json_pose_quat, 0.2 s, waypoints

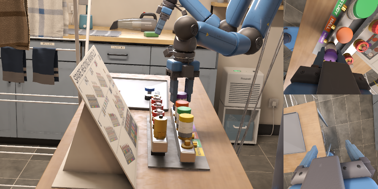R 518 -323 1073, 34 0 -94, 0 -100 0, 94. L 458 528 965, 0 0 -100, 94 35 0, 39. Base. Camera 581 1864 1338, 0 -96 -27, -100 -1 5
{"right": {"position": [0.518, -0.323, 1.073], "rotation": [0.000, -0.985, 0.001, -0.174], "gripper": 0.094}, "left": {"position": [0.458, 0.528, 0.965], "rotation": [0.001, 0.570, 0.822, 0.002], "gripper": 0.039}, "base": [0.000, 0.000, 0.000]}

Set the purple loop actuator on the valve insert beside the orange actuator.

{"left": {"position": [0.458, 0.529, 0.958], "rotation": [0.000, 0.570, 0.822, 0.000], "gripper": 0.029}}
